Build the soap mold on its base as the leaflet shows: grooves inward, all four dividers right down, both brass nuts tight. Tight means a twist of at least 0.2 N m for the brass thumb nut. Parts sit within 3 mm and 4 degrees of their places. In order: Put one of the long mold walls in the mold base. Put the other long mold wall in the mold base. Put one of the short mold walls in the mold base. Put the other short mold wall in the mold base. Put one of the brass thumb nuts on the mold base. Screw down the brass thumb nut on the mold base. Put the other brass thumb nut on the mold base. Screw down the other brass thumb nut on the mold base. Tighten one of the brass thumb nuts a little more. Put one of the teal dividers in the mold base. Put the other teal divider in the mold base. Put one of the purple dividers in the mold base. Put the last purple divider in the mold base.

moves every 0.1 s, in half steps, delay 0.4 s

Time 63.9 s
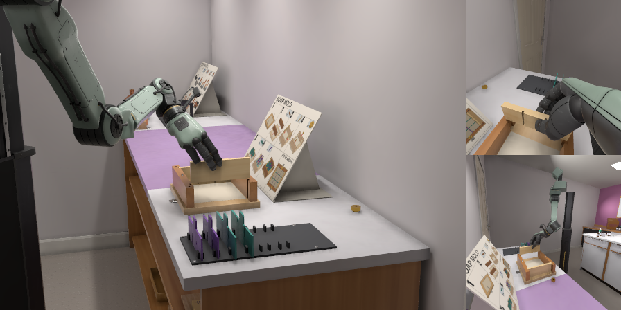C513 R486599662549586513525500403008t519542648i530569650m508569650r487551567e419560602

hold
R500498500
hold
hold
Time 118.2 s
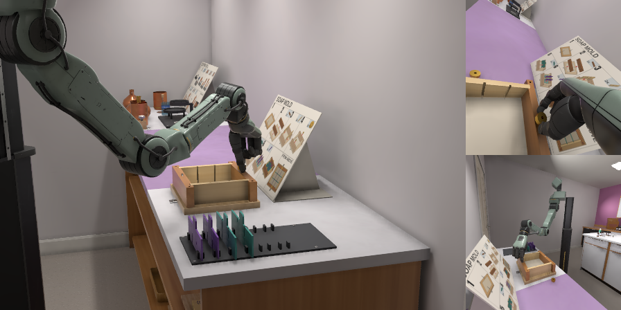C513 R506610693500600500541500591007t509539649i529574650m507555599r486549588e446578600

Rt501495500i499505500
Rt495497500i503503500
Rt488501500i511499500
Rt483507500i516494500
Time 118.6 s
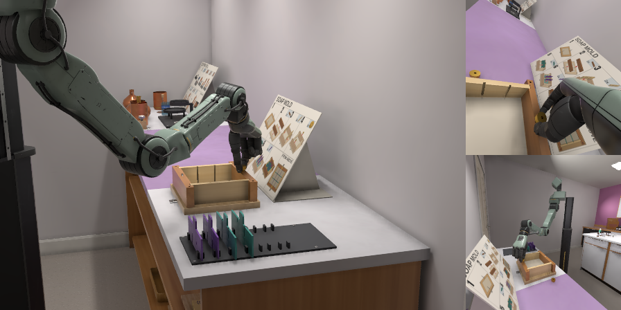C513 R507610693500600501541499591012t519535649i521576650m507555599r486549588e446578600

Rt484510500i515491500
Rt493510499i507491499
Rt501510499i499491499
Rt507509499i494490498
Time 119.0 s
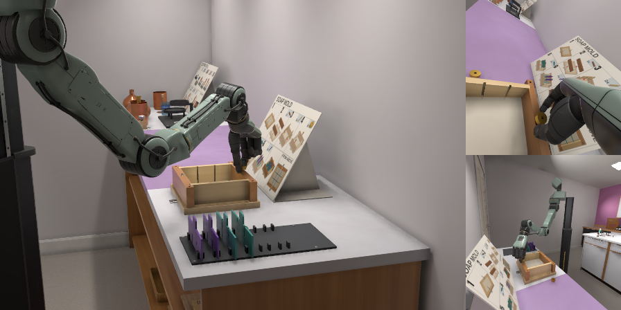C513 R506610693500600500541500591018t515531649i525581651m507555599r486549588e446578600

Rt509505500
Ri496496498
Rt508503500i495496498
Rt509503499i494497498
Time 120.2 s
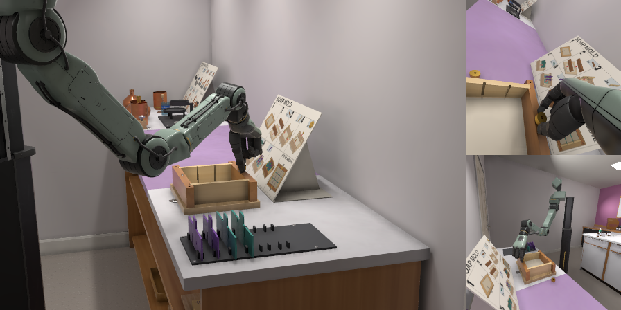C513 R506610693500600500541500591009t512537649i527575650m507555599r486549588e446578600

Rt499496500i501504500
Rt491499500i508501500
Rt484504500i515496500
Rt482509500i516492500
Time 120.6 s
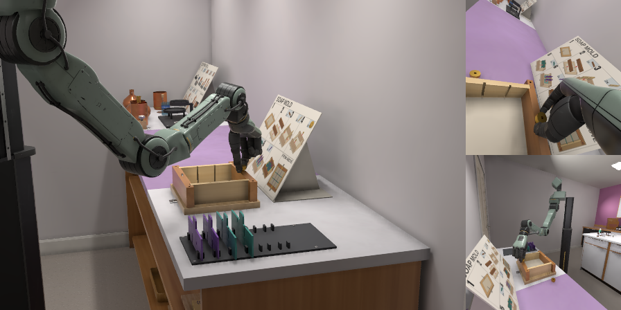C513 R506610693500600500541500591013t520534649i520578651m507555599r486549588e446578600

Rt489510499i510490499
Rt498510499i502491499
Rt506510499i496491498
Rt508509499i494491498
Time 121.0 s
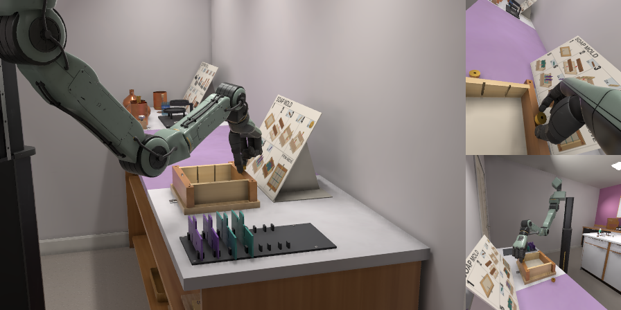C513 R507609693500600500541500591017t511532649i529580651m507555599r486549588e446578600

Rt508505500i496495499
Rt508503500i496496499
Rt509503499i495496498
Rt510503499i494497498
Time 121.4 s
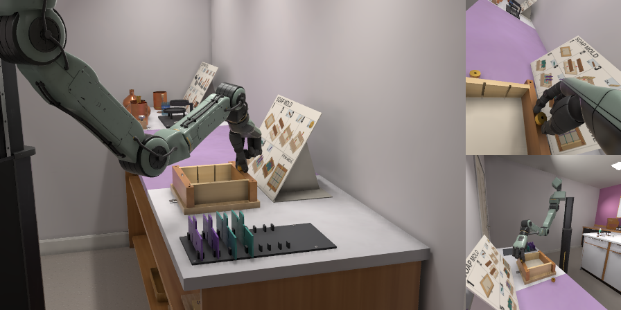C513 R506610693500600500541500591000t503543649i537568650m507555599r486549588e446578600

Rt511504498i493497497
Rt512505498i492496497
Rt512506498i492495498
Rt511507498i494493498
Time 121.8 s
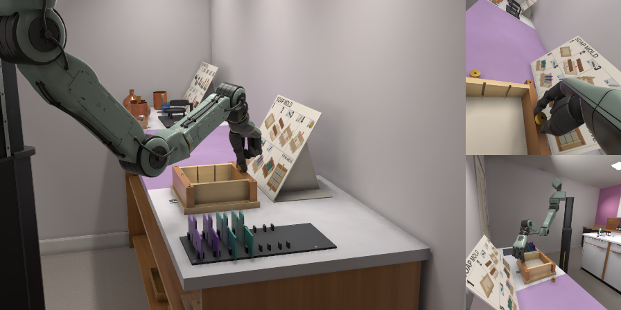C513 R506610693500600500541500591002t506541649i534570650m507555599r486549588e446578600

Rt509508498
Rt504499500i498502500
Rt503496500i499505500
Rt501495500
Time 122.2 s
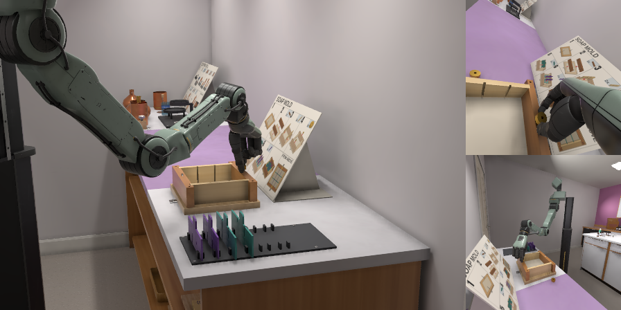C513 R506610693500600500541500591010t514536649i525575650m507555599r486549588e446578600

Rt495497500i505503500
Rt486502500i512499500
Rt482508500i516494500
Rt485510500i514491500
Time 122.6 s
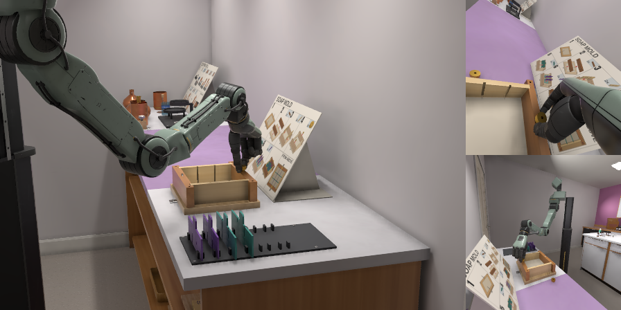C513 R506610693500600500541500591014t520534649i520578650m507555599r486549588e446578600

Rt494510499i506491499
Rt503510499i498491499
Rt508510499i494490498
Rt509505500i495494499
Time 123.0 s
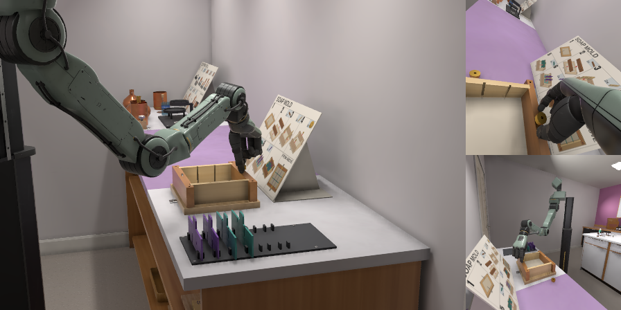C513 R506610693500600500541500591014t507533649i532578650m507555599r486549588e446578600

hold
Rt509503500i496496498
Rt509503499i494496498
Rt511503499i493497498
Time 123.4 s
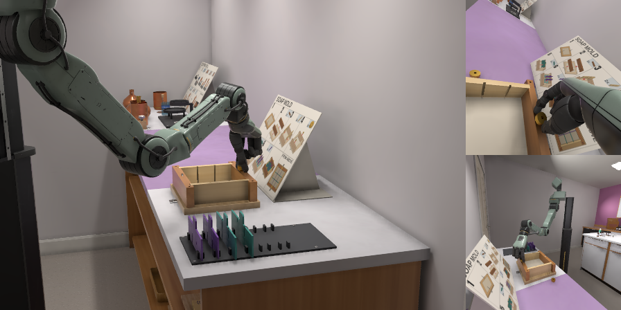C513 R506610693500600500541500591000t503544649i536568650m507555599r486549588e446578600

Rt512503498i492496497
Rt513505498i493495497
Rt512506498i493494498
Rt511508498
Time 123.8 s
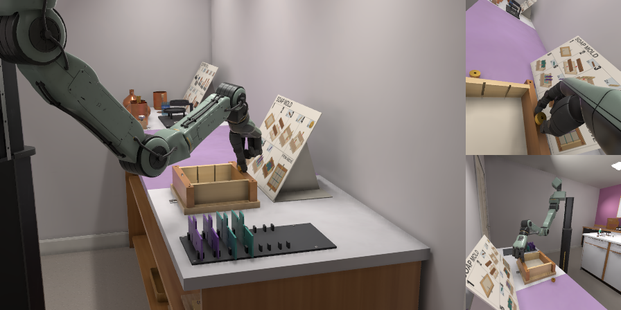C513 R506610693500600500541500591003t506541649i533571650m507555599r486549588e446578600

Rt506499500i497502500
Rt504497500i499504500
Rt501495500i499505500
Rt497497500i502504500
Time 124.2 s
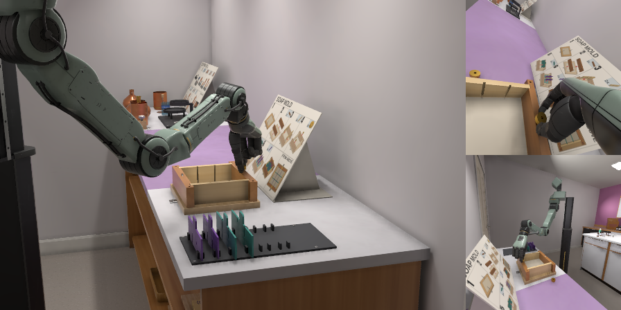C513 R506610693500600500541500591011t515536649i524575650m507555599r486549588e446578600

Rt489500500i509500500
Rt483505500i515495500
Rt483509500i516491500
Rt491510500i509491500
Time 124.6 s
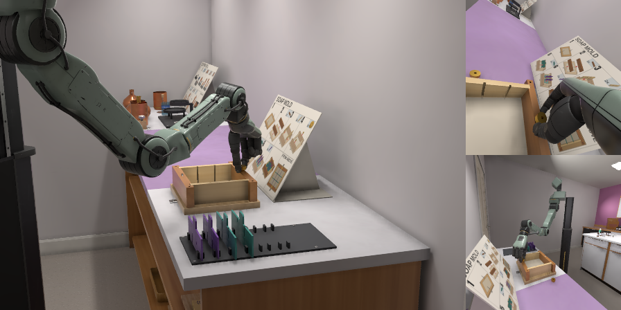C513 R506610693500600500541500591016t521532649i521579650m507555599r486549588e446578600

Rt500510499i501491499
Rt507510499i495491498
Rt508509499i494491498
Rt508504500i496495499
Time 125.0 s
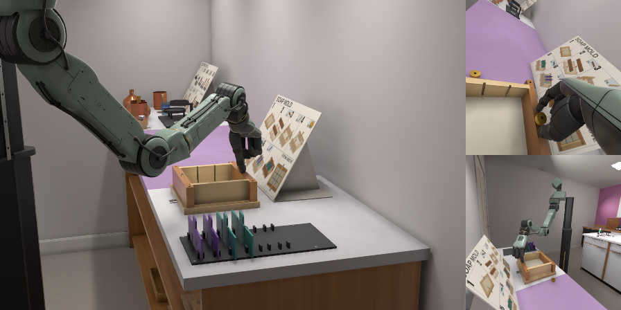C513 R506609693500600500541500591012t504535649i536576651m507555599r486549588e446578600

Rt508503500i495496498
Rt510503500i495497498
Rt511503499i494497498
Rt512504498i493496497
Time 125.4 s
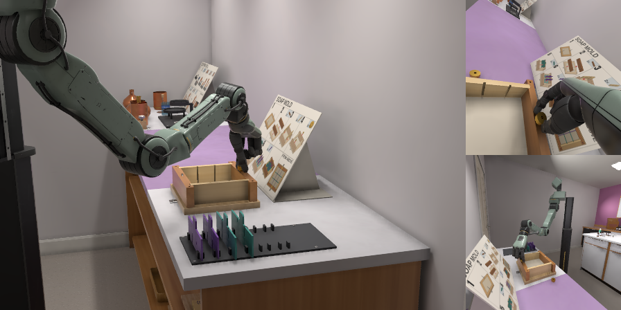C513 R506610693500600500541500591000t503544649i536568650m507555599r486549588e446578600

Rt512504498i492495498
Rt512506498i492494498
Rt511507498
Rt509509498
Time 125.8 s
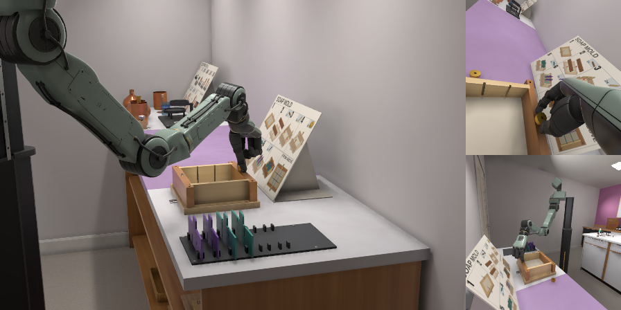C513 R506610693500600500541500591004t507540649i532572651m507555599r486549588e446578600

Rt504498500i498503500
Rt503495500i499506500
Rt500496500i500505500
Rt492498500i506502500
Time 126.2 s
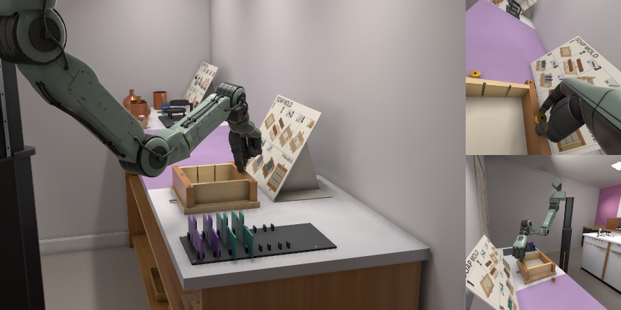C513 R506609693500600501541500591011t517535649i522576651m507555599r486549588e446578600

Rt485503500i514497500
Rt482508500i516492500
Rt487510499i512490499
Rt495510499i503491499
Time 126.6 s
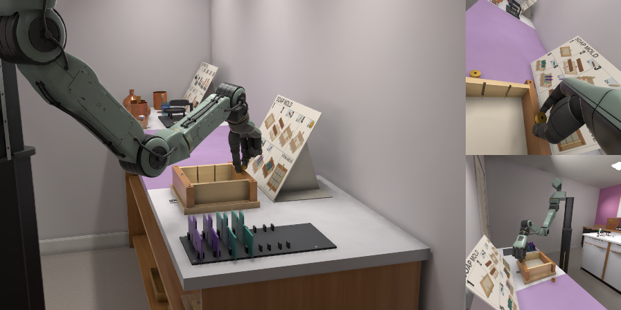C513 R506610693500600500541500591017t521532649i521580651m507555599r486549588e446578600

Rt504510499i497491498
Rt508509499i494491498
Rt509505500i496495499
Rt508503500i496496499
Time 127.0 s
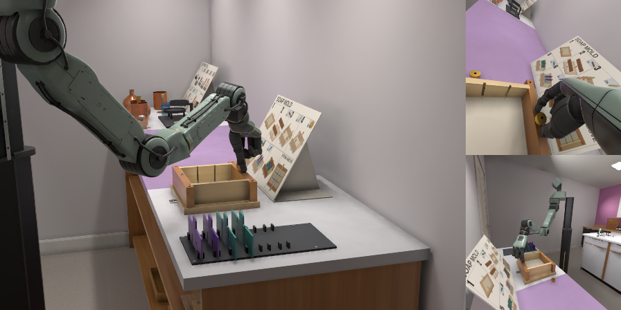C513 R506609693500600500541500591008t502537649i538574651m507555599r486549588e446578600

Rt509503500i496496498
Rt510503499i494497498
Rt511503499i493497498
Rt512504498i492496497
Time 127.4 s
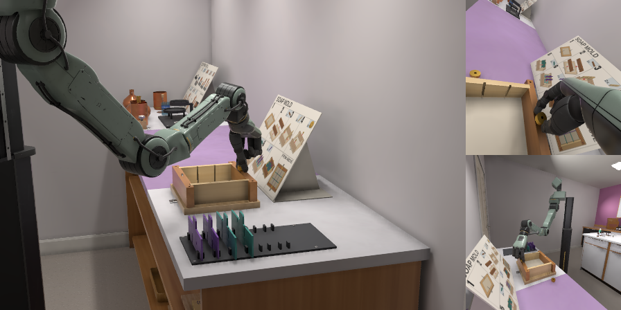C513 R506610693500600500541500591000t503544648i535569650m507555599r486549588e446578600

Rt513505498i493495498
Rt512507498i494493498
Rt510508498
Rt505499500i498502500
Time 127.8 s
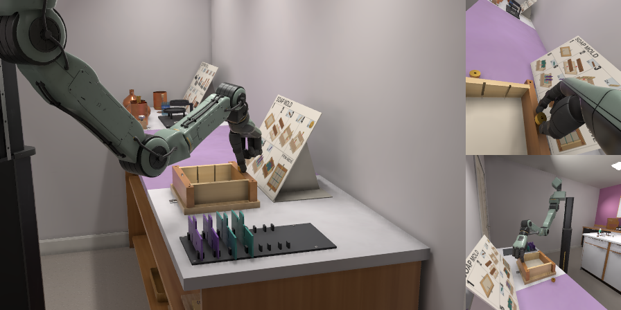C513 R506610693500600500541500591006t508539649i530573650m507555599r486549588e446578600

Rt503496500i499504500
Rt501495500i499505500
Rt495497500i503503500
Rt488501500i511500500
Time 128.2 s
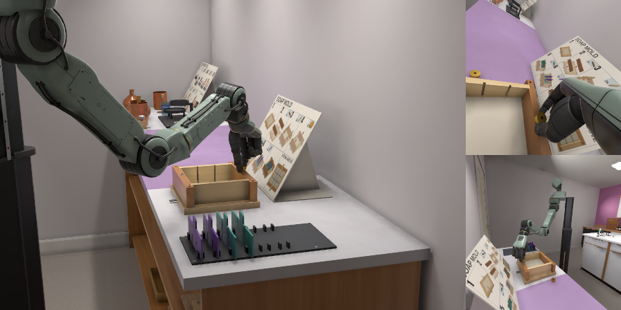C513 R506610693500600501541500591011t518535649i521576651m507555599r486549588e446578600

Rt482507500i516494500
Rt484510500i515491500
Rt493510499i507491499
Rt502510499i499491498
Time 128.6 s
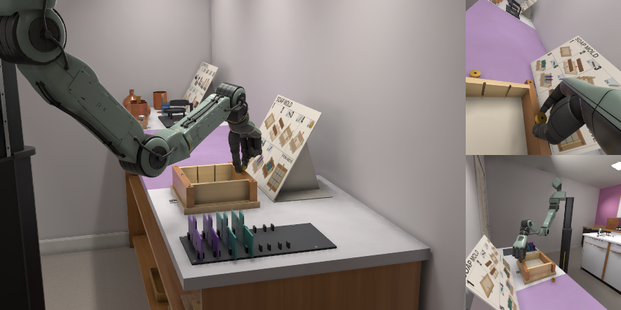C513 R506610693500600500541500591018t520531649i521580651m507555599r486549588e446578600

Rt507510499i494490498
Rt509505500
Ri496495499
Rt508503500i495496498
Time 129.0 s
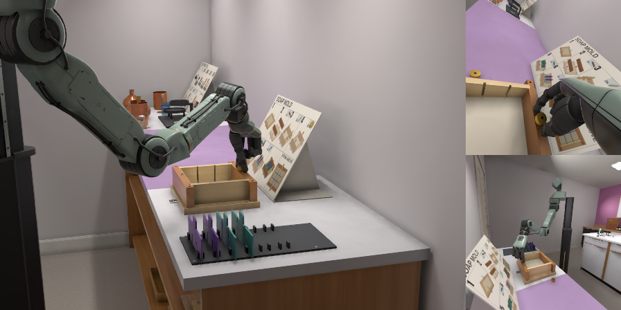C513 R506609693500600500541500591005t501540649i539573651m507555599r486549588e446578600

Rt509503499i494497498
Rt511503499i494497498
Rt511504498i493496497
Rt512505498i493495498
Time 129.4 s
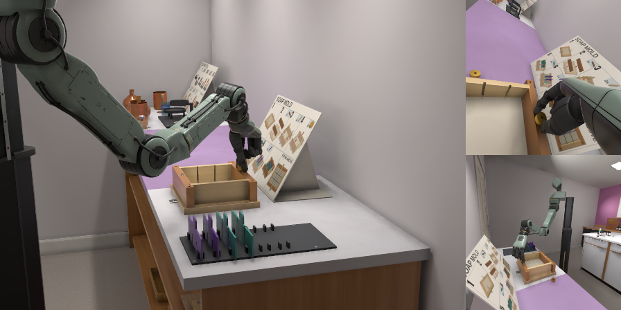C513 R506610693500600500541500591000t504543649i536569650m507555599r486549588e446578600

Rt512506498i493494498
Rt511508498
Rt506500500i496501500
Rt503497500i498503500
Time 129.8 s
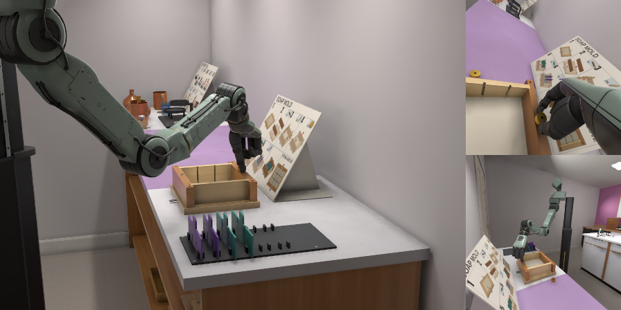C513 R506610693500600500541500591007t509538649i529573650m507555599r486549588e446578600

Rt502495500i499505500
Rt499496500i502504500
Rt491499500i508502500
Rt484505500i514496500
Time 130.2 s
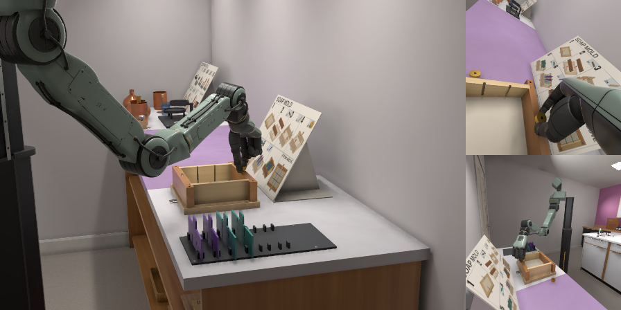C513 R506609693500600501541500591012t519535649i521576651m507555599r486549588e446578600

Rt483509500i516492500
Rt489510499i510490499
Rt498510499i502491499
Rt505510499i496491498
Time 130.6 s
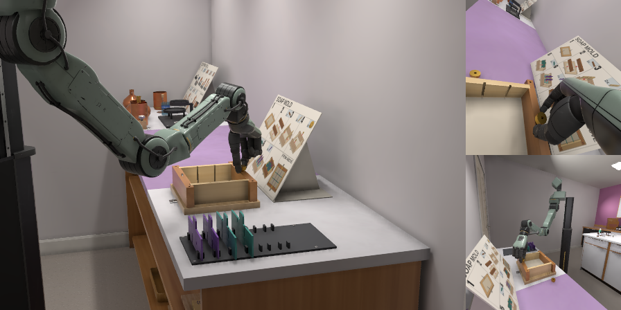C513 R506610693500600500541500591018t517531649i524581651m507555599r486549588e446578600

Rt508509500i494491498
Rt508505500i496495499
Rt508504500i496496499
Rt509503499i495496498
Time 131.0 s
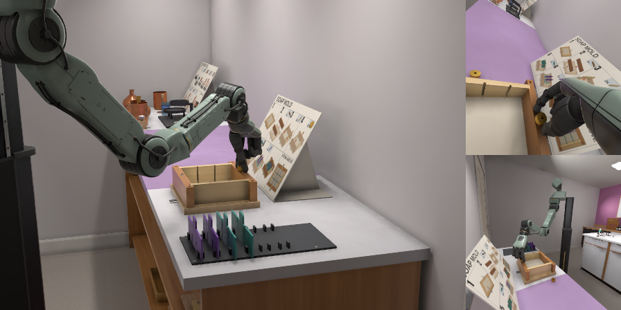C513 R506610693500600500541500591003t501541649i539571650m507555599r486549588e446578600

Rt510503499i494497498
Rt511503498i493497497
Rt512505498i492496497
Rt513506498i493495498
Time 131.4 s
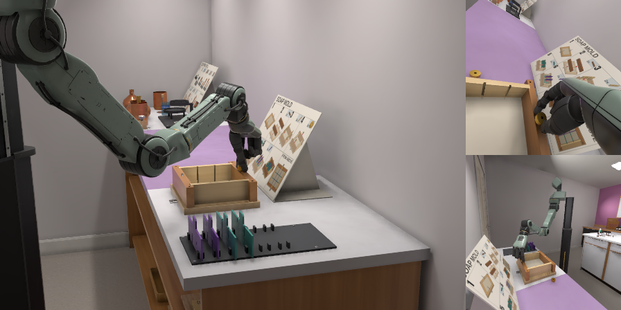C513 R506610693500600500541500591000t504543649i535569650m507555599r486549588e446578600

Rt512507498i495493498
hold
Rt504499500i497502500
Rt503496500i498505500
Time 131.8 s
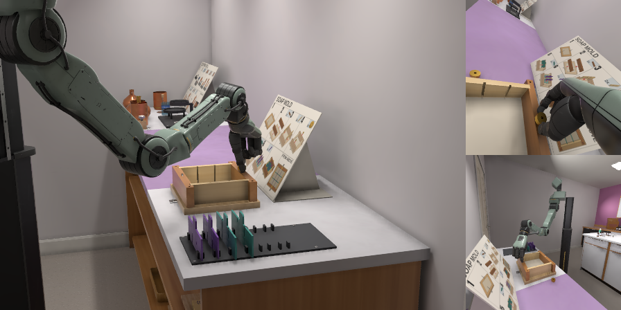C513 R506610693500600500541500591007t509538648i529574650m507555599r486549588e446578600

Rt501495500i499505500
Rt495497500i505503500
Rt486502500i512499500
Rt482507500i516493500
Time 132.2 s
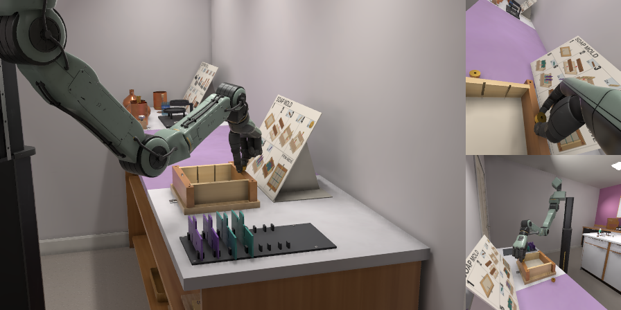C513 R506610693500600501541500591012t519535649i521576650m507555599r486549588e446578600

Rt485510500i514491500
Rt494510499i505491499
Rt503510499i498491498
Rt508510499i494490498
